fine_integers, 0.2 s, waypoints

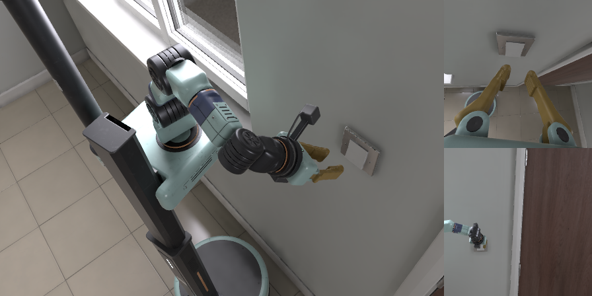R 99 -376 1295, 65 -33 -68, -45 -89 0, 29. Camera -292 -539 1915, 40 45 -80, 61 -78 -14
9931,-37584,129500,26473,-6332,11456,2875

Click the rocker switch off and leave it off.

8962,-37196,130230,26791,-6454,11015,6875
